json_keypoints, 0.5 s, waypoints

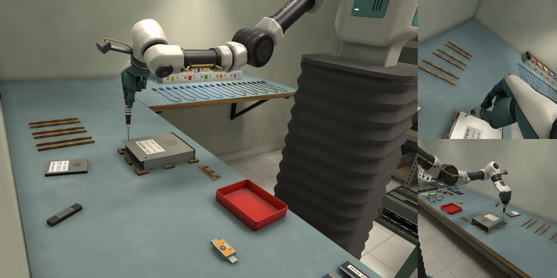R 555 -412 960, 3 -6 -100, -28 -96 5, 3, tips 15 34 124, 15 60 125, 7 44 71, -10 41 62, -21 40 56. Base. Camera 978 338 1226, -66 -64 -40, -72 68 9
{"arm": {"points": [552.2, -404.6, 1080.2, 558.5, -400.9, 959.9, 552.2, -423.0, 961.1], "thumb": [15.3, 33.9, 123.9], "index": [15.5, 60.1, 125.3], "middle": [6.7, 43.7, 70.8], "ring": [-10.2, 40.5, 62.0], "little": [-21.2, 39.6, 56.4]}, "base": [0.0, 0.0, 0.000]}

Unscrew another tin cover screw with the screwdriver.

{"arm": {"points": [551.6, -404.5, 1074.3, 557.3, -402.1, 954.0, 551.8, -421.3, 955.0], "thumb": [18.2, 62.0, 112.1], "index": [21.5, 31.1, 111.3], "middle": [6.8, 43.8, 64.4], "ring": [-10.0, 42.0, 56.8], "little": [-21.4, 40.7, 51.8]}, "base": [0.0, -0.2, 0.000]}
